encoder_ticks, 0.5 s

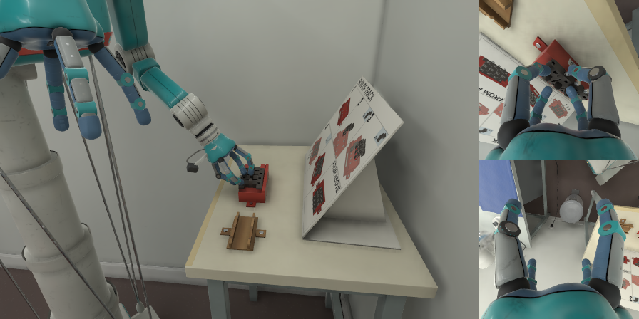R joints 71 5 -63 87 56 -107 -3, 398 44 341, 19 -12 -97, 2 99 -12, 126, tips 0 -73 123, 72 0 123, 0 72 123, -72 0 123. L joints -37 15 -7 110 -19 -48 57, 200 424 54, 43 37 -82, -62 -54 -57, 39, tips 0 27 124, 26 0 123, 0 -26 123, -26 0 123. Torso joints 663. Base. Camera 724 -9 426, -70 57 -43, 65 76 -5
2857,2102,1328,3035,2685,828,2011,126,0,-73,123,72,0,123,0,72,123,-72,0,123,1625,2214,1965,3295,1833,1497,2698,39,0,27,124,26,0,123,0,-26,123,-26,0,123,663,0,0,2048

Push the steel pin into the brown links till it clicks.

2858,2101,1328,3031,2685,829,2010,126,0,-73,123,72,0,123,0,72,123,-72,0,123,1639,2221,1971,3285,1840,1498,2698,23,0,17,121,26,0,123,0,-25,123,-26,0,123,663,0,0,2048
